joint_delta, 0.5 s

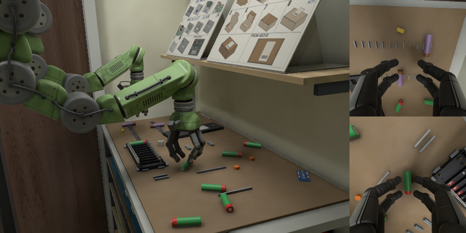R joints -5 -10 54 65 126 140 -4, 494 -163 907, 0 0 -100, -70 72 0, 24, tips 18 -20 147, 18 20 146, -18 20 146, -18 -20 146. L joints 21 -12 59 67 117 151 6, 464 344 945, 0 0 -100, 0 100 0, 40, tips 18 28 147, 18 -27 147, -18 -27 147, -18 28 147. Torso joints 769. Base. Camera 184 -1042 1279, 29 92 -25, 95 -32 -5

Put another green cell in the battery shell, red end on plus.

R497512465504525464522492t500505500i500496500m500496500r500504500 L500500500500500500500501t500500500i500499500m500499500r500500500 B500500500
